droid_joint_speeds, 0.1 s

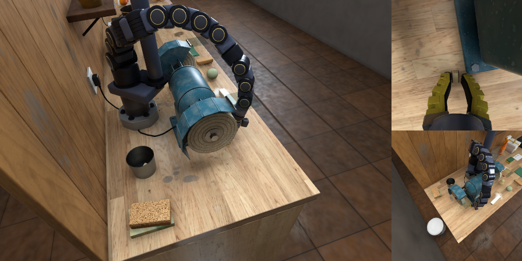R joints -66 22 -29 17 24 19 163, -27 388 19, 16 -26 -95, -88 -48 -2, 18. Camera 526 600 630, -61 -38 -70, -47 88 -7

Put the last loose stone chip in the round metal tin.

[0.00, 0.00, 0.00, 0.00, 0.00, 0.00, 0.00, 0.84]
